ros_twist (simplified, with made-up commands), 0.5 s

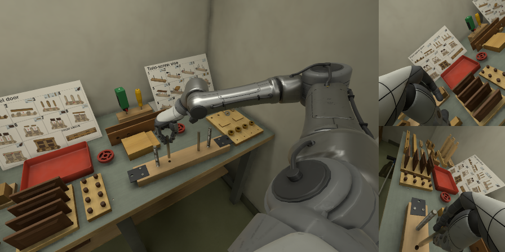R 564 -327 973, 0 0 -100, 70 72 0, 3, tips 17 39 134, 26 59 136, 7 58 135, -11 45 62. L 575 239 1117, 0 0 -100, -94 34 0, 8, tips 17 -33 123, 18 -68 123, 6 -47 80, -11 -43 71. Base. Head -41 40. Camera 120 -56 1478, 58 -50 -65, -65 -76 0

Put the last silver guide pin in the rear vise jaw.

right_twist: {linear: {x: 0.001, y: 0.001, z: -0.026}, angular: {x: -0.02, y: -0.01, z: 0.00}}
right_gripper: {position: 0.000}
right_thumb: {thumb_x: 0.000, thumb_y: 0.000, thumb_z: 0.000}
right_index: {index_x: 0.000, index_y: 0.000, index_z: 0.000}
right_middle: {middle_x: 0.000, middle_y: 0.000, middle_z: 0.000}
right_ring: {ring_x: 0.000, ring_y: 0.000, ring_z: 0.000}
left_twist: {linear: {x: 0.000, y: 0.000, z: 0.000}, angular: {x: 0.00, y: 0.00, z: 0.00}}
left_gripper: {position: 0.008}
left_thumb: {thumb_x: 0.000, thumb_y: 0.000, thumb_z: 0.000}
left_index: {index_x: 0.000, index_y: 0.000, index_z: 0.000}
left_middle: {middle_x: 0.000, middle_y: 0.000, middle_z: 0.000}
left_ring: {ring_x: 0.000, ring_y: 0.000, ring_z: 0.000}
cmd_vel: {linear: {x: 0.000, y: 0.000}, angular: {z: 0.000}}
head: {pan: 0.00, tilt: 0.00}
